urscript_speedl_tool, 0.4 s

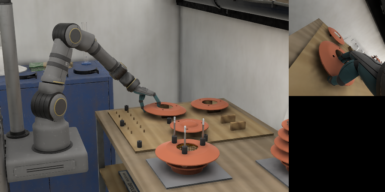R 19 598 1827, 15 99 -2, 98 -16 -13, 36, tips 13 14 104, 20 67 105, 6 60 104. Base. Camera 628, 0 28 96, 100 1 0

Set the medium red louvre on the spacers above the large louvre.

speedl(in_tool([-0.003, 0.004, -0.023, 0.00, 0.00, 0.00]), a=5)
rq_move(193)
set_thumb([0.001, 0.006, -0.002])
set_index([-0.002, -0.012, -0.003])
set_middle([-0.002, -0.009, -0.002])
set_base([0.000, 0.000, 0.000])
